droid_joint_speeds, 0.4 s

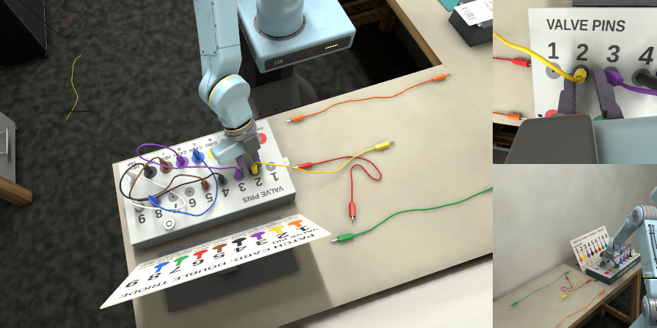R joints 50 35 23 109 25 22 -80, 558 -241 83, 49 13 -86, 24 -97 -1, 24. Torso joints 453. Camera 871 -313 780, -42 7 -91, 30 95 -7

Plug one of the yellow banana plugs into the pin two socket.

[0.04, -0.11, 0.01, 0.04, -0.03, 0.09, -0.01, 0.67, 0.000]
